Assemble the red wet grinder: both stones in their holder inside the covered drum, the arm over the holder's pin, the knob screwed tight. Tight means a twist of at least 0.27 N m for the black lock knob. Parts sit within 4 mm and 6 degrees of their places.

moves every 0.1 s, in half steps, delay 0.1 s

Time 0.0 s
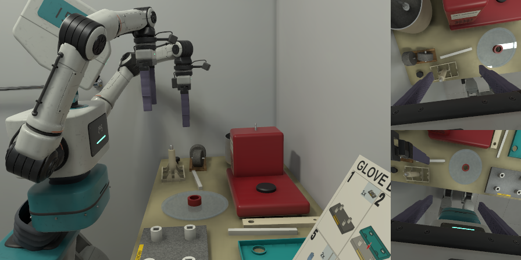C512 R465538518500600500499500400128e438486449 L492561564500600500499500400128e438506615

hold
R500496500 L500496500
R500486500e500486500 L500486500e500486500
R500474500e500472500 L500474500e500472500
R500464500e500462500 L500462500e500462500
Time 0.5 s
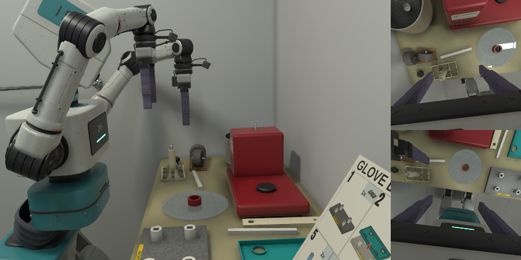C512 R465535518500600500499500400128e438483450 L492558564500600500499500400128e438503615

R500454500e500460502 L500454500e500458498
R500450500e500460502 L500450498e500458498
R500456500e500460500 L500456500e500460500
R500458500e500460500 L500458500e500460500
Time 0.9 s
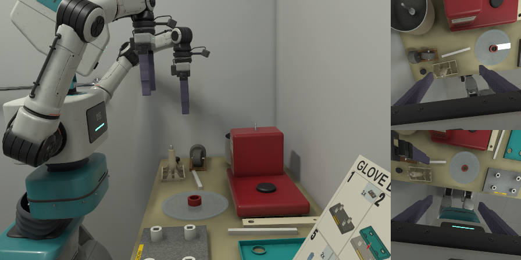C512 R465524518500600500499500400128e438474450 L492547564500600500499500400128e438493615

R500462500e500460500 L500462500e500460500
R500464500e500460500 L500464500e500460500
R500462500e500460500 L500462500e500460500
R500458500e500460500 L500458500e500460500
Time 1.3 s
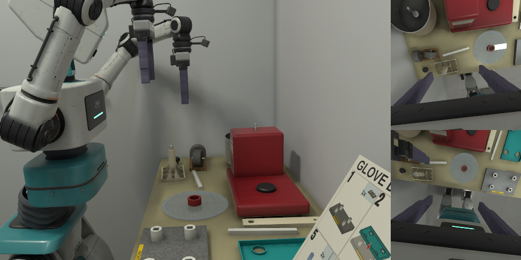C512 R465515518500600500499500400128e438465450 L492538564500600500499500400128e438484615

R500460500e500460500 L500460500e500460500
R500462500e500460500 L500462500e500460500
R500460500e500460500 L500462500e500460500
R500460500e500460500 L500462500e500460500
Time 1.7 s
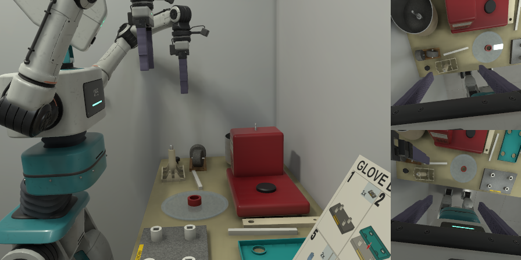C512 R465506518500600500499500400128e438456450 L492529564500600500499500400128e438475615

R500466500e500460498 L500464500e500462502
R500476500e502462496 L500474500e502466504
R500486500e502478496 L500488500e500480502
Re500494500
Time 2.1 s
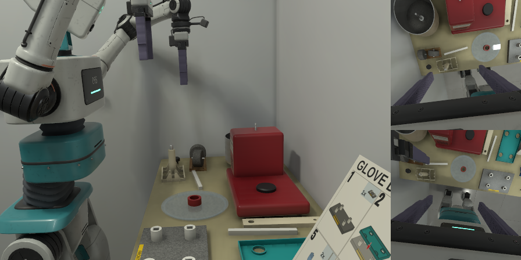C512 R465500518500600500499500400128e438449450 L492524564500600500499500400128e438469615

R500500500
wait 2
L500498500
B500500498
B500500492
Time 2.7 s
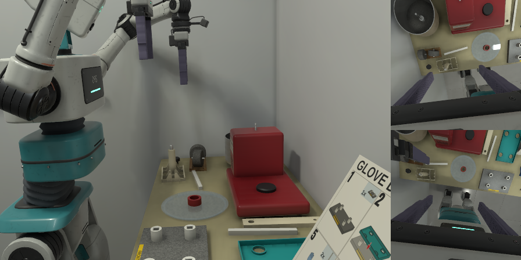C512 R465500518500600500499500400128e438448449 L492524564500600500499500400128e438468615

B500500485
B500500477
L500500498 B500500470
B500500463
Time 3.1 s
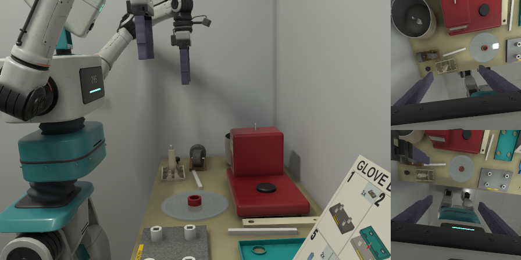C512 R465500514500600500493500400128e434448446 L495524559500600500494500400128e445468611

B500500456
R500500498 B500500449
B500500444
L500500498 B500500439
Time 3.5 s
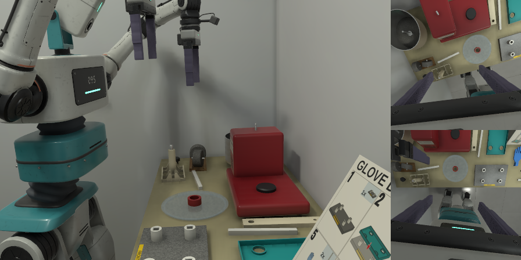C512 R466500505500600500481500402128e428448442 L501524545500600500481500402128e456468605

B500500434
B500500430
B500500427
B500500424
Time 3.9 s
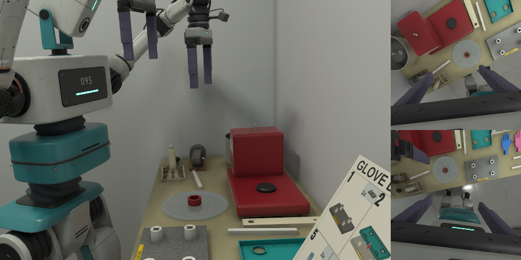C512 R464501487500600500459500409128e410448434 L507524518500600500459500409128e480468584

B500500421
L500498498 B500500420
B500500419
L500500500 B500500419
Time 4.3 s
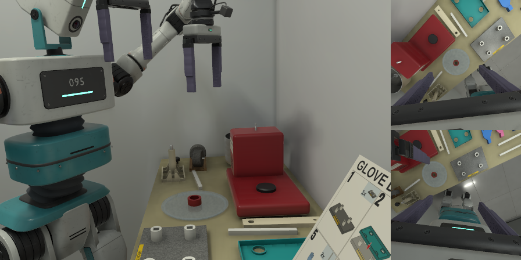C512 R457501469500600500438500422128e392448431 L507523489500600500438500422128e497468558

B500500420
B500500422
B500500424
B500500426
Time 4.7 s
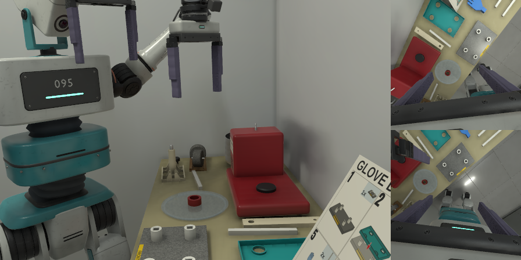C512 R446500454500600500420500439128e373448433 L499524460500600500421500439128e507468531

B500500430
B500500434
B500500439
B500500444
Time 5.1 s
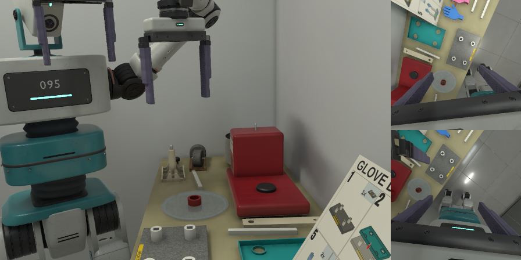C512 R435500444500600500410500456128e362448436 L488524440500600500410500456128e509468511

B500500450
B500500456
L502500502 B500500463
B500500470
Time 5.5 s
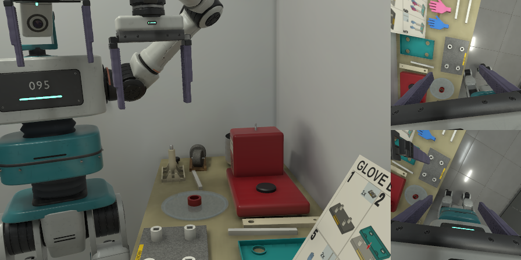C512 R424500437500600500404500472128e350448443 L476524424500600500404500472128e508468489

B500500477
B500500484
R502500500 L502500502 B500500492
hold
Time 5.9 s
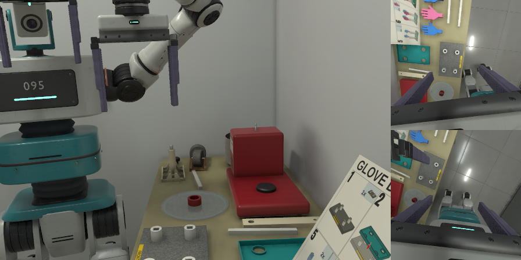C512 R419500435500600500402500478128e347448445 L471524419500600500402500478128e508468483

hold
hold
hold
B501500500
B508500500
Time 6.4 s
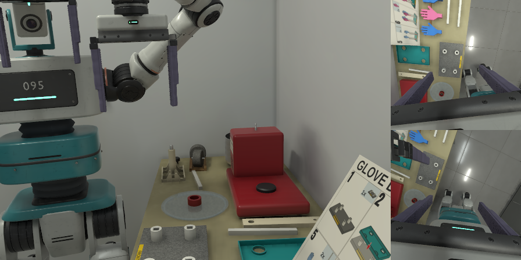C512 R420500435500600500402500478128e347448445 L471524419500600500402500478128e508468483

B520500500
B535500499
B547500499
B554500499
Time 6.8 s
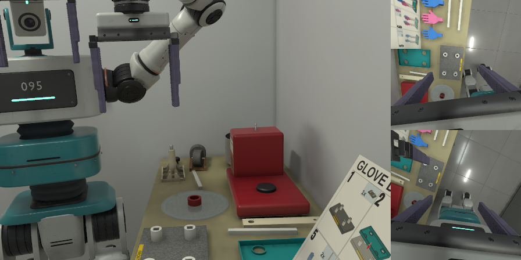C512 R422500425500600500402500478128e350448431 L473523409500600500402500478128e511468470

B557500499
B557500499
B552500499
B543500499
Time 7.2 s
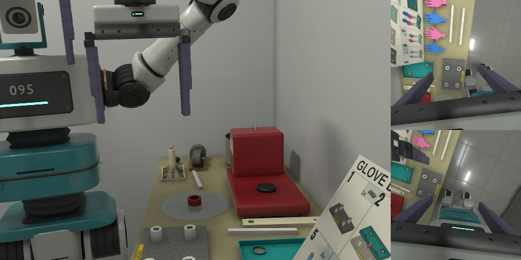C512 R427500402500600500402500479128e354448413 L478524386500600500402500478128e515468450

B532500500
B518500500
hold
hold
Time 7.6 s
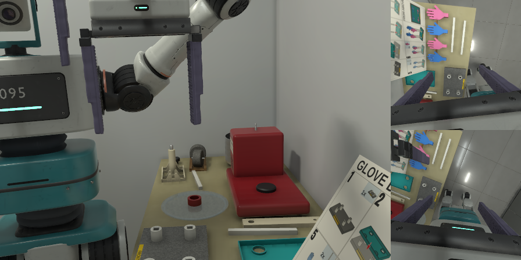C512 R430501387500600501402500479128e357448398 L481524371500600501402500479128e518468435

hold
hold
hold
hold
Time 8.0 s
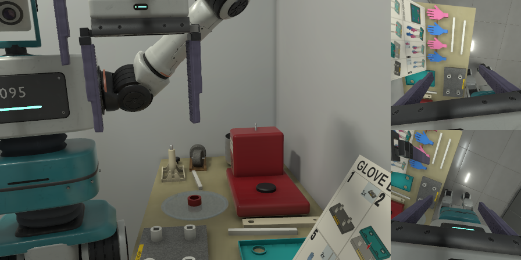C512 R430501388500600500402500479128e357448398 L481524372500600500402500479128e518468436

hold
hold
hold
B500500501
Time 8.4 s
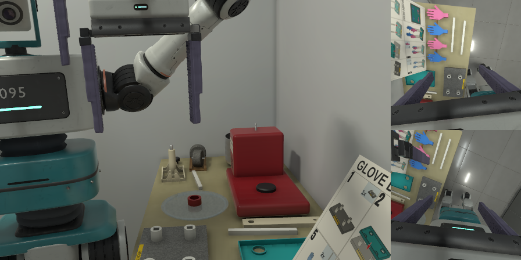C512 R430500388500600500402500479128e357448398 L481524372500600500402500479128e518468436

B500500506
B500500514
B500500522
B500500530
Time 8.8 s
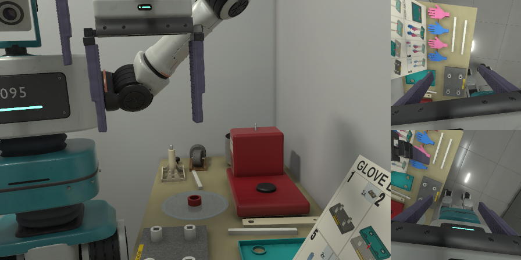C512 R431500388500600500403500477128e358448397 L482524373500600500403500477128e518468438

L502500502 B500500537
B500500544
R502500502 B500500551
B500500557
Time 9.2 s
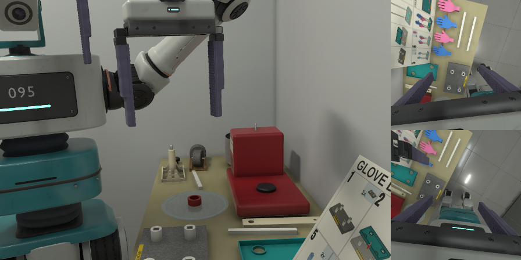C512 R439500392500600500406500466128e365448393 L492524383500600500406500466128e520468452

B500500562
B500500567
B500500572
B500500575
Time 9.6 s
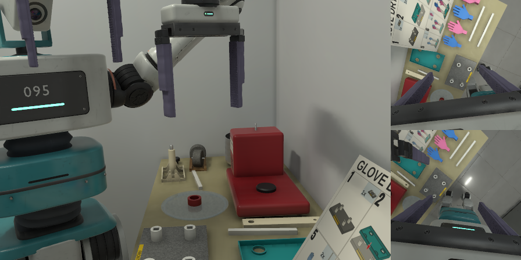C512 R452500402500600500416500446128e383448386 L506524405500600500416500446128e518468482

L500500502 B500500577
B500500579
R500500500 B500500580
B500500580
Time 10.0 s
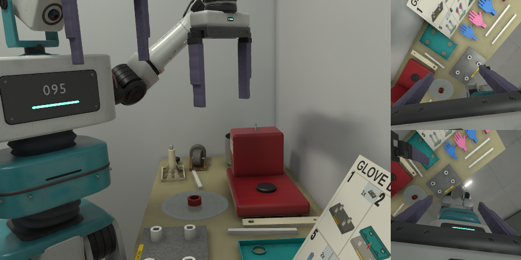C512 R463500415500600500429500430128e396448384 L514524429500600500429500429128e512468503

B500500580
B500500578
B500500576
B500500573
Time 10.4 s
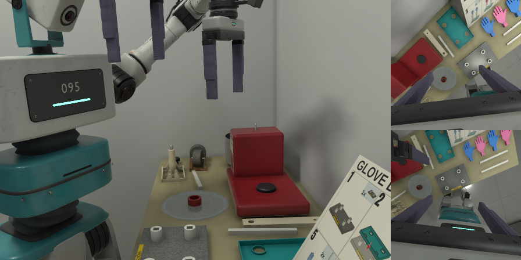C512 R472501432500600500449500414128e414448386 L518524458500600500449500414128e497469529

B500500569
B500500564
B500500559
B500500553
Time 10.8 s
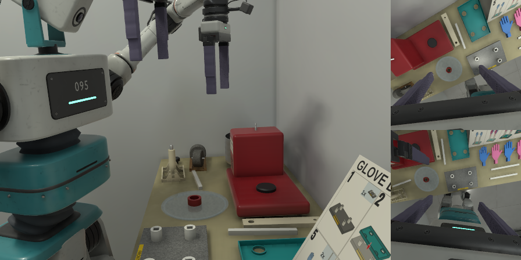C512 R476501449500600500471500404128e433448392 L515524486500600500471500404128e475469552

B500500547
B500500540
L502500498 B500500533
R500500498 B500500525
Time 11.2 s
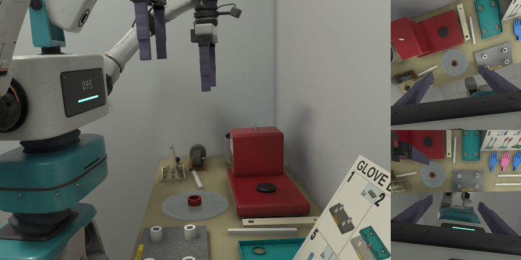C512 R476501459500600500483500401128e439448396 L510524501500600500483500401128e465468559

L500500498 B500500517
R500500498 L500500498 B500500510
hold
hold
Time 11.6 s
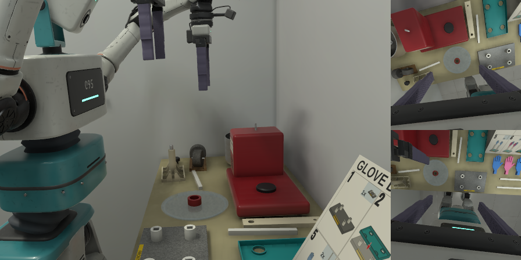C512 R476500463500600500489500401128e443448398 L508524507500600500489500401128e459468563

hold
hold
hold
L505508514500504500460
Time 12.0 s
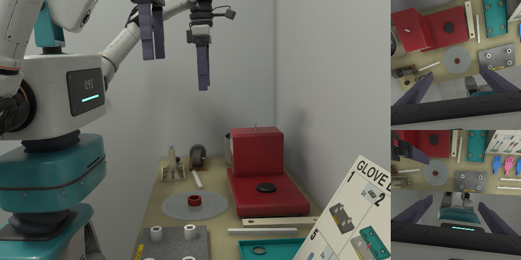C512 R476500463500600500489500401128e443448398 L508524507500600500489500401128e459468563

L511520533500510500460
L517534558500516500460
L524542576500522500460
L525548584500524500460e486544543
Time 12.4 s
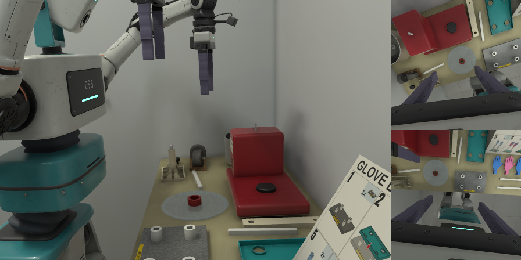C512 R476500463500600500489500401128e443448398 L511530518500600500477500403086e458476570

L527550587500524500460e485542539
L527548585500526500475e487544535
L527550585502526498500e487542531
L527550587502526498500e488540527
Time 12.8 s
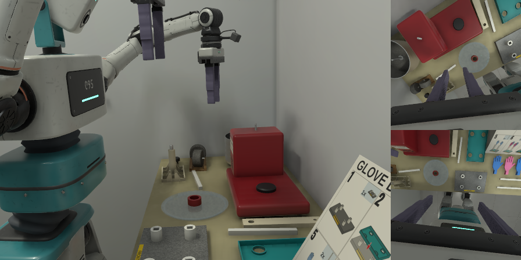C512 R476501463500600500489500401128e443449398 L517542538500600499458499409040e455486578

L527550585502526500500e492546525
L527550585502524500500e496548522
L527550585500524498500e494538518
L525552584500526498500
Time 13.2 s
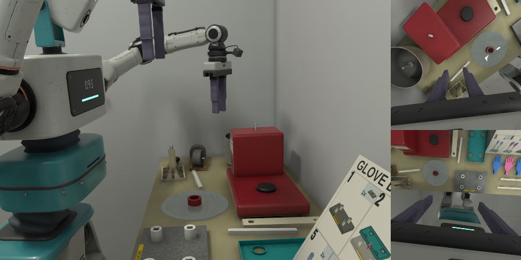C512 R476500463500600500489500401128e443448398 L522552554499600499444499417040e454493582

L525552584502526498500
L527552583502526498500
L527554581502526500500
L525554580502526500500
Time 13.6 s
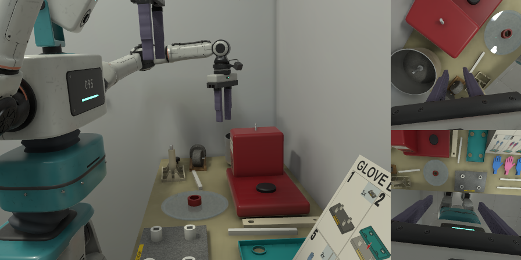C512 R476500463500600500489500401128e443448398 L528563573500600499428499430040e454499584

L525554578500524498500
L524550568500522498500e519528494
L521546558502520498500
L516542544502516498500
